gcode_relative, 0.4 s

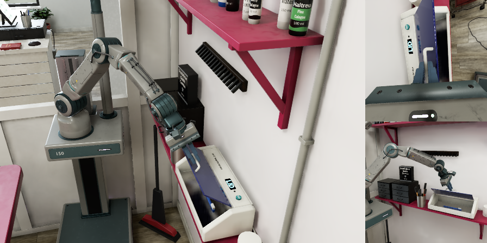R 557 479 212, 23 45 -86, 8 -89 -45, 8. Camera 1518 270 944, -85 14 -51, 16 99 1

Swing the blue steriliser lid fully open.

G91 G1 X-5.1 Y53.0 Z24.9 A-9.6 B-0.8 C0.0 S0.3
